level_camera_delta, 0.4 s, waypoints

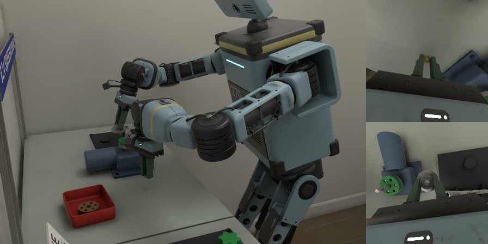R -246 441 1323, -28 95 -15, -46 1 89, 31. L -115 518 1056, 0 100 0, -73 0 68, 16. Base. Camera 570, 0 31 95, 100 0 0

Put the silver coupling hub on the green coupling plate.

R519427459500500500469 L495451493504479510495 B500500500
